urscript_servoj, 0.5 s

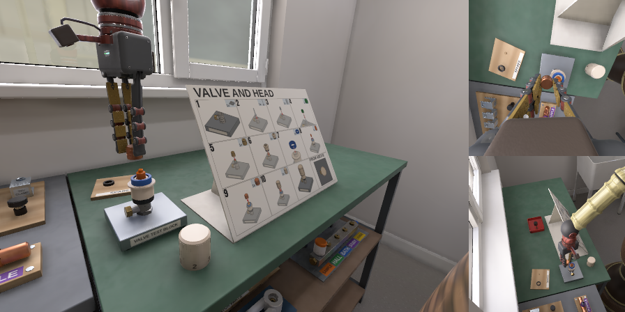R joints 22 19 33 85 1 42 79, 582 -216 937, 1 0 -100, -98 20 -1, 26. Torso joints 249. Base. Camera 241 48 1046, 42 -85 -31, -89 -45 4
servoj([0.3779, 0.3377, 0.5780, 1.4862, 0.0113, 0.7281, 1.3812])
rq_move(205)
set_torso([0.249])
set_base([0.000, 0.000, 0.0000])

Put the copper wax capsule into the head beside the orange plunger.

servoj([0.3734, 0.2732, 0.6048, 1.5643, 0.0121, 0.6984, 1.3844])
rq_move(225)
set_base([0.000, 0.000, -0.0001])
